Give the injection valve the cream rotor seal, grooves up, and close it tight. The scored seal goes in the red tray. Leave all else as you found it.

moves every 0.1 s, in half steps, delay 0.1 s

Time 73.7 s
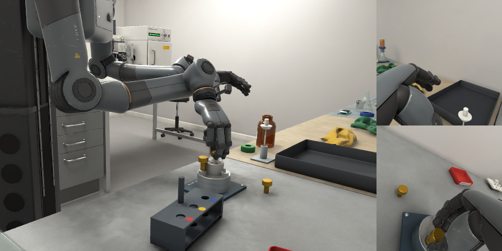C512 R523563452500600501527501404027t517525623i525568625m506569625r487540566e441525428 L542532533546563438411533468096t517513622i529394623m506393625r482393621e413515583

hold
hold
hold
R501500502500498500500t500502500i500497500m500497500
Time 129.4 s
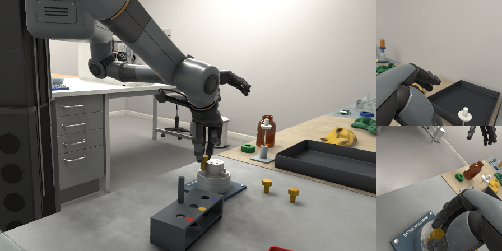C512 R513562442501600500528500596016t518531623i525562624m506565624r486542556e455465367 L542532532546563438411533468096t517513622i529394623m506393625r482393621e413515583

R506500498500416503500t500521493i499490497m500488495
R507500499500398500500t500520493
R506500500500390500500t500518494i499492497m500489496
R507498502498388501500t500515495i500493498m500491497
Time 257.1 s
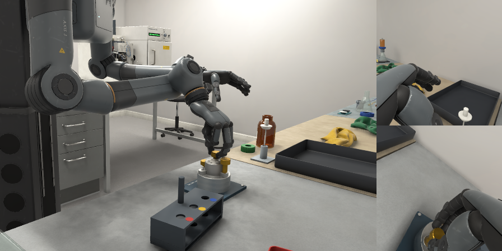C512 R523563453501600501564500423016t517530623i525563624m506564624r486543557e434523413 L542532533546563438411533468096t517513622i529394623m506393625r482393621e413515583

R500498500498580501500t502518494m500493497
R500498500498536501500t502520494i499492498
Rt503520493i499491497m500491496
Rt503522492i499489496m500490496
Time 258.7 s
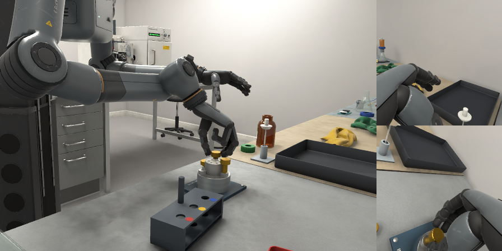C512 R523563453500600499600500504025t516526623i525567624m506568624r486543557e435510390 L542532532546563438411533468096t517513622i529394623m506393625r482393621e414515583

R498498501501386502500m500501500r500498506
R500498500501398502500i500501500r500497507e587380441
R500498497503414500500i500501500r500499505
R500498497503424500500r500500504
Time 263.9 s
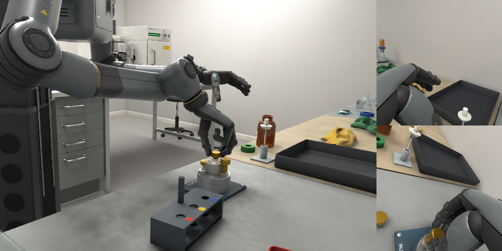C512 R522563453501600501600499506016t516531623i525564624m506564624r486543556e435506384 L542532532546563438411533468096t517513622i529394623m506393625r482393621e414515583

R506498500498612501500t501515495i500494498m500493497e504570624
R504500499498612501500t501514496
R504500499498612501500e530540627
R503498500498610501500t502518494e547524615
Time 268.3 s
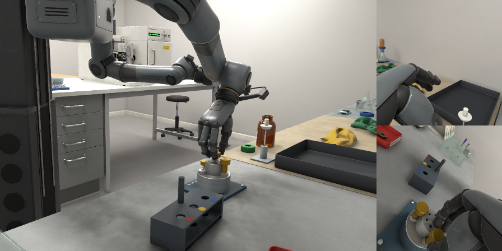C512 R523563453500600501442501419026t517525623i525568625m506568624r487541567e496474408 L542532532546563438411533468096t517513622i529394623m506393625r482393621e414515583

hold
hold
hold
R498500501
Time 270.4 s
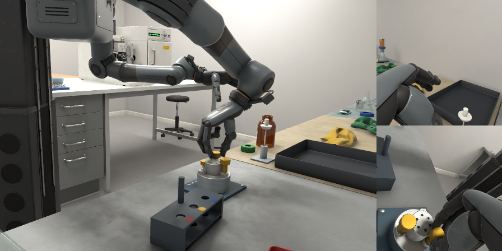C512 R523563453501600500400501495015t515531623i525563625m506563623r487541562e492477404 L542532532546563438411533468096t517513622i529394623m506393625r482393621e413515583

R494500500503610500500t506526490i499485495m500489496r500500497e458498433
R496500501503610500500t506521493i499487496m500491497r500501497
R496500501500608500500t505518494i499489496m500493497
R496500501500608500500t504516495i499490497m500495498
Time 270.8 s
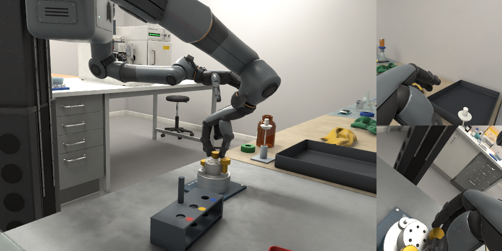C512 R523563453501600500429500571016t516530623i525563625m506563624r487541558e483476390 L542532532546563438411533468096t517513622i529394623m506393625r482393621e414515583

R496500501502608499500t503515496i499491497r500501499e441474438
R496500498500604497500t503520494i499488497m500494498
R496500498500592497500t505528489i499484494m500489496
R496500501502578499500t505529488i499482494m500488495e453494470
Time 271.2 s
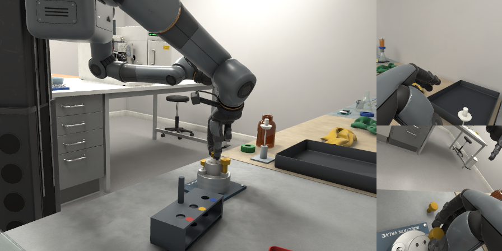C512 R523563453501600499501501600016t516531623i525564625m506563624r486542557e471472377 L542532532546563438411533468096t517513622i529394623m506393625r482393621e414515583

R497500503502570499500t505526490i499483494e441528477
R495500504502570499500t505525490i499484494m500490495e425558483
R497500505500574497500t504524491i499485494m500491496
R497500505500576497500t504522492i499486495
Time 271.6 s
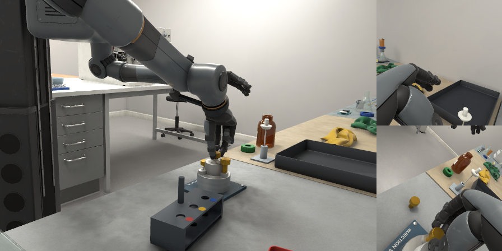C512 R522563453500600500553500585015t516531623i525563625m506563624r486542557e458476372 L542532532546563438411533468096t517513622i529394623m506393625r482393621e414515583

R497500508500588497500t504523492e402616537
R498498507499602498500t505525491i499485495e402630567
R498498504499610498500t506527490m500490496
R500498503499612498500i499484495m500489496
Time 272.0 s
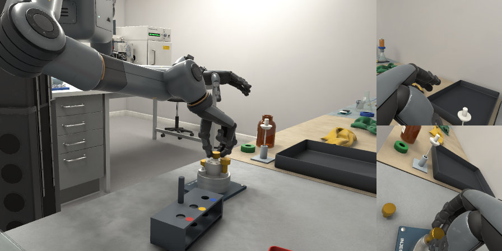C512 R522563453500600500595500530016t516531623i525563625m506563624r486542557e439499379 L542532532546563438411533468096t517513622i529394623m506393625r482393621e414515583

R501498504499610498500i499484494e476588613
R501498504497610497500t505525490m500490496
R503498503497610500500t504524491i499485494
R503498503497610500500t504523492i499485495m500491497e529542628
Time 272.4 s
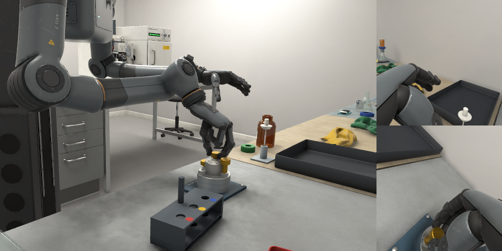C512 R522564452501600501586500449016t517531623i525563625m506563624r486542557e432519403 L542532532546563438411533468096t517513622i529394623m506393625r482393621e414515583

R501498502497610500500t504524491e543524617
R501498502497606500500t505526490m500490496e547510607
R500498503498570501500t506525491
R498498501498526501500t508524492m500490496
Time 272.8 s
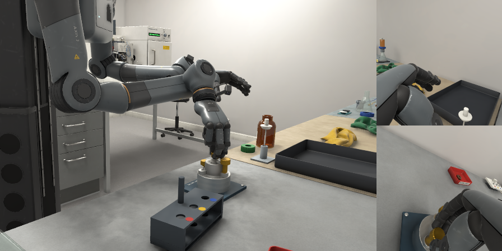C512 R523564453500600500525500403015t514531623i525562625m506564624r486542557e439525428 L542532533546563438411533468096t517513622i529394623m506393625r482393621e413515583

hold
Rt508522493i499488496
Rt506518495i499490497m500491497
R496498501500498500500t502507498i500496499m500497499
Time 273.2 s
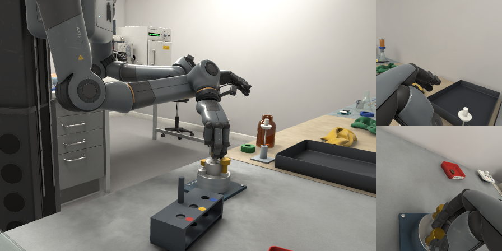C512 R523564453500600500520500402015t515531623i525562625m506564624r486542557e441525432 L542532532546563438411533468096t517513622i529394623m506393625r482393621e413515583

R497498500500494500500t499500500i500501500m500501500
R496498501500478500500t499499500m500501500
R496498501500458500500t500498500i500502500m500502500
R497498500500428500500i500502500m500502500
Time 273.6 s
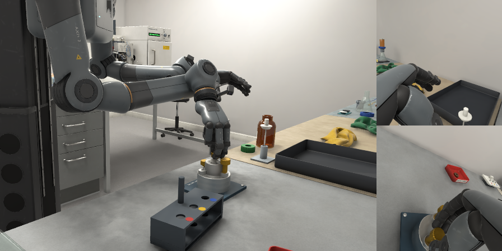C512 R523564453500600500531500405020t514529623i525564625m506566625r486542557e440525430 L542532532546563438411533468096t517513622i529394623m506393625r482393621e414515583

R497498500500402500500t500496500i500503500m500504500e470480386
R497498500499390498500t500496499i500503499m500503500
R496498501499392498500m500501500
R495498504500426500500t501499500i500502500m500499500r500499504
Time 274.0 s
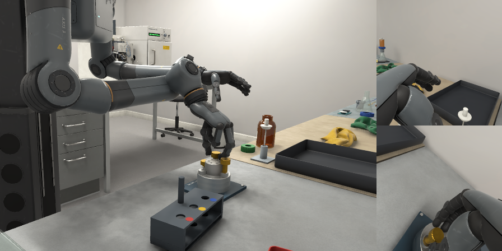C512 R523564452500600499585499447027t514525623i525567625m506570625r486542557e434521409 L542532532546563438411533468096t517513622i529394623m506393625r482393621e414515583

Rt502500501r500499505
Rr500499505
R500498503502498499500r500499505
Rr500499505
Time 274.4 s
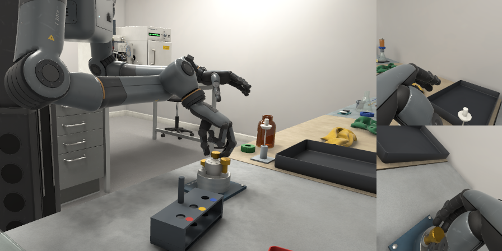C512 R522563453500600499595499467027t516524624i526569625m506568625r487541562e433517399 L542532532546563438411533468096t517513622i529394623m506393625r482393621e414515583

hold
hold
Rr500500501
R501500502t501500500
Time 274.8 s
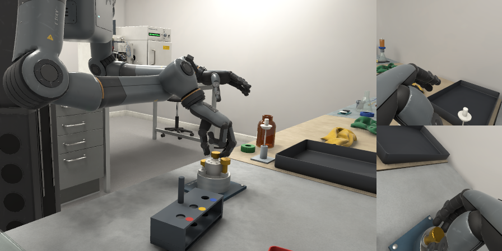C512 R522563453501600500595499468027t516525624i526569625m506568625r487540566e432516399 L542532532546563438411533468096t517513622i529394623m506393625r482393621e413515583

R503500500
R502500499
hold
hold
hold
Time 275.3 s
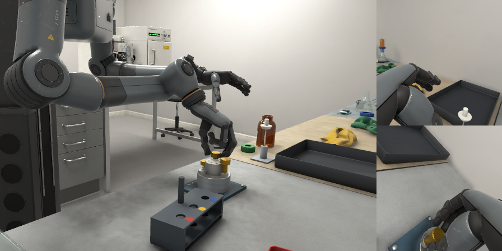C512 R523563453501600500595499468027t517525624i526569625m506568625r487540566e432517399 L542532532546563438411533468096t517513622i529394623m506393625r482393621e413515583

Rt500505500i499494500m500495500
R500500500500502500500
R500500500500504500500t500505500i499494500m500495500
R500500500500506500500t500501500i500498500m500499500
R500500500500522500500t502521493i499489496m500490496r500500499e507510520
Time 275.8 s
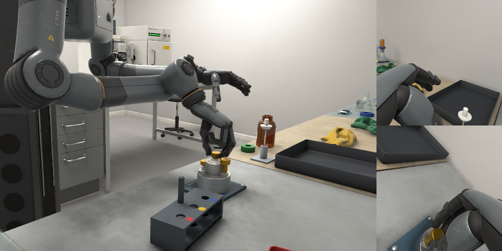C512 R523563453501600500594499466019t517528624i525564625m506565625r487540566e432517399 L542532532546563438411533468096t517513622i529394623m506393625r482393621e413515583

R500500500500544500500t505539481i498480491m500481490r500500497
R503500500500572500500t506542477i498477490m500479489
R502498499500598500500t506534484i499482493m500483492r500500497e526536610
R500498497498608501500t509533485i499485494r500500497
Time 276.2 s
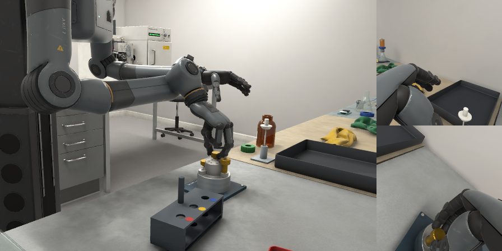C512 R523564453501600501572500431014t512531623i525561624m506564624r487540564e434521410 L542532533546563438411533468096t517513622i529394623m506393625r482393621e413515583

R499498496498602501500t511534484i499485494m500482491
R496498498500564500500t513531487i499487495m500484493r500500497
R496498498500524500500t515526490i499490496m500487494r500500497
Rt516522492i499492497m500488495
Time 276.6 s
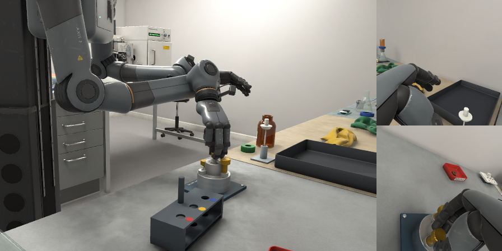C512 R523564453501600500521500402014t508532622i525560624m506565624r487540561e440525431 L542532533546563438411533468096t517513622i529394623m506393625r482393621e413515583

Rt516520494i499493498m500489496r500501497
Rt508515496i499495499m500491497r500501499
R493498498t497504499i500498500m500497499r500500501
R493498498500498500500t493497501i500501500m500500499
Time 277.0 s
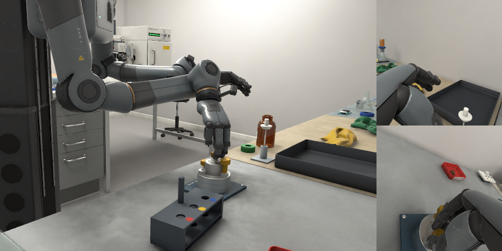C512 R524564453501600500520500402012t522534623i525560624m506565625r487541558e441525432 L542532533546563438411533468096t517513622i529394623m506393625r482393621e414515583

R493498498500496500500t492496500i500502500m500501500
Rt492497499i500502499m500502499
Rt495498499i500502499m500502500
R499500498501496502500t498494499i500505499m500506500r500500501
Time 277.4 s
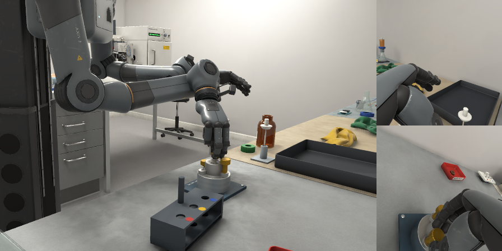C512 R523563452501600500521500402021t513528623i525564624m506567624r487541559e440525432 L542532532546563438411533468096t517513622i529394623m506393625r482393621e414515583

R500490500500484500500t502492500i501508500r500499504
R501480502500468500500t503494501i501508501m500503500r500500505
R500480503500448500500t503498501i500504501r500500505e489494441
R498484501500430500500t502500501r500500504e482488415
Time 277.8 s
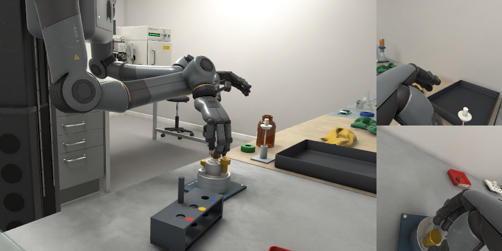C512 R523561453500600500538500407034t515521623i526572624m506572624r487540563e439525428 L542532532546563438411533468096t517513622i529394623m506393625r482393621e414515583

R497488500500414500500t502501500i500499500
R497488497500404500500
R496488498500400500500
R498488501500398500500e491442386
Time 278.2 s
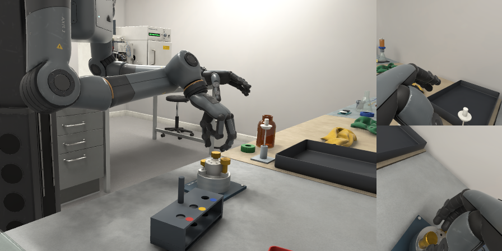C512 R523558453501600499587499450033t517522623i526572625m506572624r487540567e434521408 L542532532546563438411533468096t517513622i529394623m506393625r482393621e414515583

R498488504501398502500e505428390
R496490511501398502500e517422403
R492496533503398500500e537426426
R487502556503400500500e559434449
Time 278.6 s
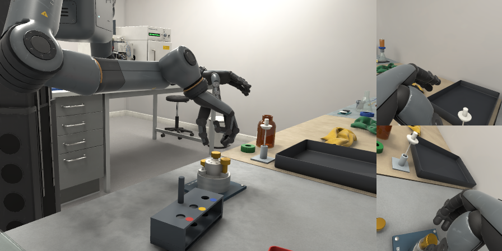C512 R522556455500600499597500525033t517522623i526572625m506572624r487540567e435506385 L542532532546563438411533468096t517513622i529394623m506393625r482393621e414515583

R485506568502402499500e579440472
R485508571500406500500
R487512564501416502500
R489518554501428502500
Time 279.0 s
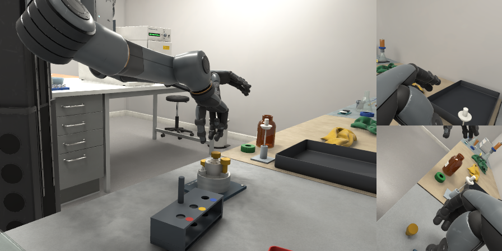C512 R518557470502600499556500583033t517522623i526572625m506572624r487540567e451494378 L542532532546563438411533468096t517513622i529394623m506393625r482393621e413515583

R493530538501450502500
R496542522501472502500
R498542510
R500534503
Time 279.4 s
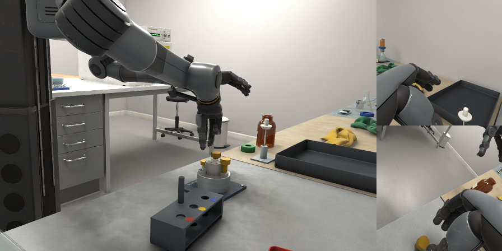C512 R517565477501600500527500596033t517522623i526572625m506572624r487540567e464490382 L542532532546563438411533468096t517513622i529394623m506393625r482393621e413515583

R500520500
hold
hold
hold
R500518500
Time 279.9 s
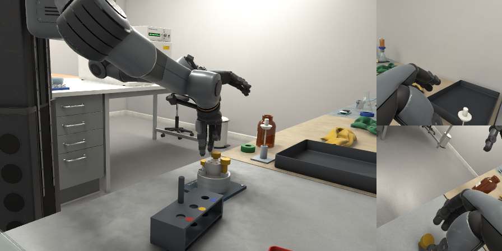C512 R517568477501600500527500596033t517522623i526572625m506572624r487540567e464492384 L542532532546563438411533468096t517513622i529394623m506393625r482393621e413515583

R502538499
R500540500
R500532500
R500520500
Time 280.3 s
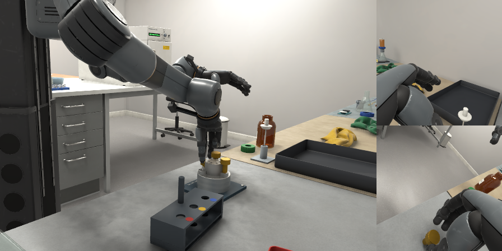C512 R517574477501600500527500596033t517522623i526572625m506572624r487540567e464495386 L542532532546563438411533468096t517513622i529394623m506393625r482393621e413515583

hold
R499500498
hold
hold
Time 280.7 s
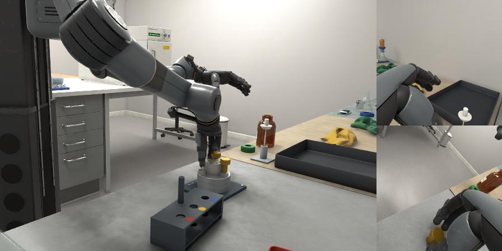C512 R517577477501600500527500596033t517522623i526572625m506572624r487540567e463496386 L542532532546563438411533468096t517513622i529394623m506393625r482393621e413515583

hold
Rt500504500i500496500m500495500
hold
Rt500504500i500496500m500495500
Rt500504500i500495500m500496500
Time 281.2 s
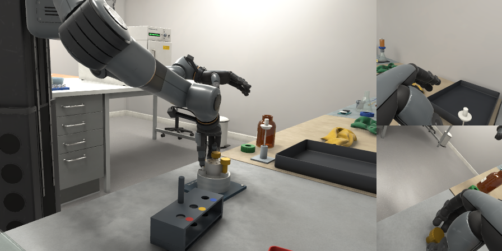C512 R517577477501600500527500596026t517525623i525568625m506568624r487540567e463496386 L542532532546563438411533468096t517513622i529394623m506393625r482393621e413515583

Rm500497500
Rt500501500i500499500m500501500
Rt501513496i500494498m500493497r500500499
Rt503531488i499485495m500485493r500500497
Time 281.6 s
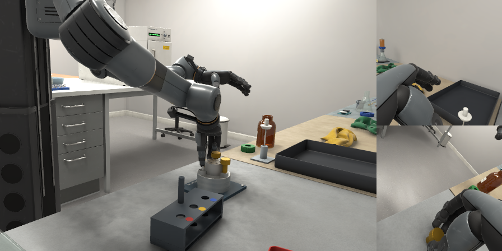C512 R517577477501600500527500596021t517527623i525565625m506566624r487540567e463496386 L542532532546563438411533468096t517513622i529394623m506393625r482393621e413515583

Rt506542478i498478491m500478489
Rt505539481m500480491r500500497
R500488500502496499500t506536482r500500497
R500466500502492499500t505532485i499482493m500482492r500500497
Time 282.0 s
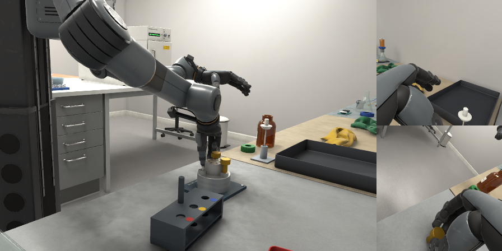C512 R517577477501600500527500596015t516532622i525564624m506564624r487540563e463496386 L542532532546563438411533468096t517513622i529394623m506393625r482393621e413515583

R500440500500486500500t504526489i499485495m500485494r500500497
R500416500500480500500t503519494i499489497m500489496r500500497
R501408492498468501500t502512497i499493498m500492497
R499412480498452501500t502507499i500495499m500494498r500501497
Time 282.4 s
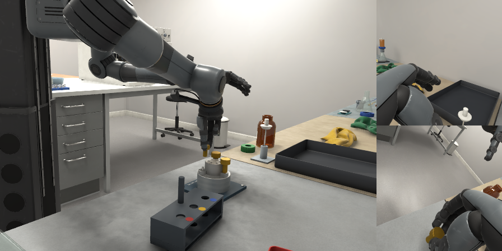C512 R517562477502600500514499599016t517531622i525564624m506564624r487540559e467488383 L542532532546563438411533468096t517513622i529394623m506393625r482393621e413515583

R497436460498434501500t501505499i500497499m500496499
R496468443500416503500t501504499i500498499m500497499
R494488431500404503500t500503499m500498499r500502500
R495494427501398502500t501504499m500497499r500501501
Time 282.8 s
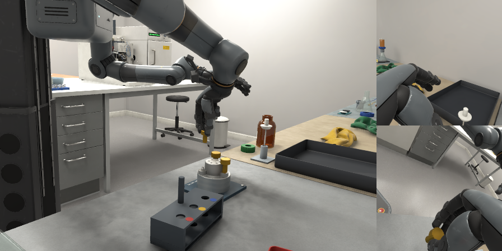C512 R516552467502600500461501592018t517529623i525564624m506564624r487541557e474475381 L542532532546563438411533468096t517513622i529394623m506393625r482393621e413515583

R496496425500396503500t501509497i500495499m500495498
R494496426498398501500t502517495i499492498m500492497
R494498429498398501500t502523492i499489497m500489496
R496502434498396501500t502523492i499488496m500489495r500501499
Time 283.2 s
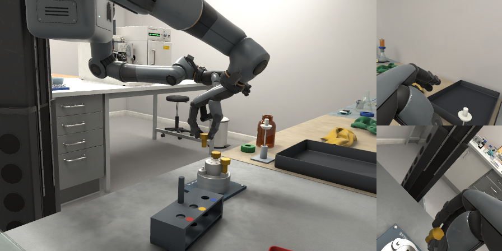C512 R514551451502600502408501539017t517530623i525564624m506563624r487542558e479474385 L542532532546563438411533468096t517513622i529394623m506393625r482393621e413515583

R498508449497398500500m500489495
R498514473497402500500t502519494i499489497m500490496e526500527
R501518492497410500500t502517495i499491498r500500499e526502530
R501520502497422500500t501515496i499492498m500492497e521502527
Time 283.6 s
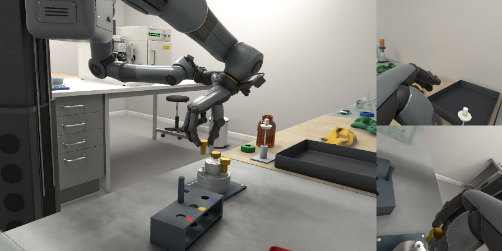C512 R514553442501600502406501466016t517530623i525563624m506563624r486543557e484473389 L542532532546563438411533468096t517513622i529394623m506393625r482393621e413515583

R500518503497436500500t501512497i500494498m500493498e522486523
R500514500497450500500t501509498i500496499m500495499e520482517
R502508499500466500500t501506499i500497499m500496499e511490509
Rt501504499i500498500m500497499
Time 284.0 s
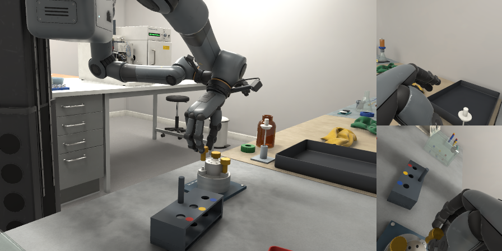C512 R514557442500600501430501429017t517529623i525563624m506563625r486543556e488471394 L542532532546563438411533468096t517513622i529394623m506393625r482393621e413515583

Rt500503499i500499500m500498499r500500501
Rt500503499r500499502
Rt500502499m500499499r500499504
R498502501t500502500i500499500r500499504
